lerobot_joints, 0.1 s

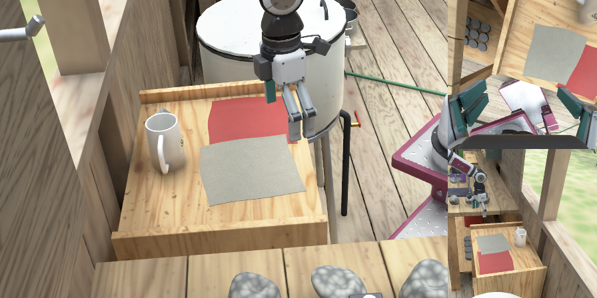R joints 17 6 -21 118 3 57 -13, 638 -225 989, 0 1 -100, -44 -90 -1, 120. Torso joints 311. Camera 1289 338 1590, -52 -60 -61, -69 71 -10
{"j1.pos": 16.7, "j2.pos": 5.8, "j3.pos": -20.5, "j4.pos": 118.0, "j5.pos": 3.1, "j6.pos": 56.9, "j7.pos": -13.1, "grip.pos": 100, "t1.pos": 310.5}

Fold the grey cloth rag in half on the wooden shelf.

{"j1.pos": 21.3, "j2.pos": 10.8, "j3.pos": -23.2, "j4.pos": 117.1, "j5.pos": 5.9, "j6.pos": 53.0, "j7.pos": -16.9, "grip.pos": 100, "t1.pos": 310.5}
